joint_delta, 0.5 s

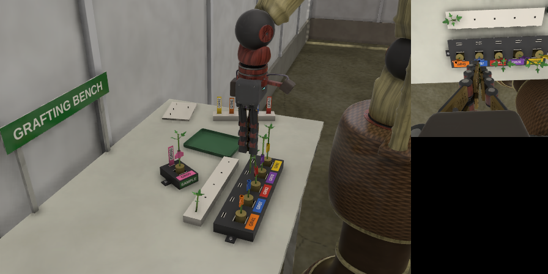R joints -68 7 30 92 0 51 51, 234 514 199, 0 0 -100, 30 -95 0, 1. Torso joints 247. Base. Camera -208 1210 669, 56 -68 -48, -77 -63 -1

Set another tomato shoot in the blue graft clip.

R500508509501500481500499 B500500500
